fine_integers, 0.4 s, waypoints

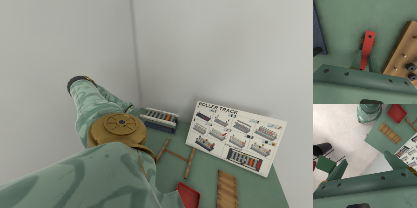R 379 -161 1319, 0 0 -100, 0 100 0, 110. L 98 647 825, 0 0 -100, -74 -67 0, 21. Base. Head 72 32. Camera 91 85 1404, 27 81 -53, 95 -31 0
37896,-16082,131863,13,31406,7,11000,9848,64695,82540,-28681,12746,27,2113,0,0,0,12520,5530

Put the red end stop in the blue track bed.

37971,-16045,131839,-1,31426,3,11000,9980,64688,84045,-28673,12712,-76,38,5,-6,0,12509,5532
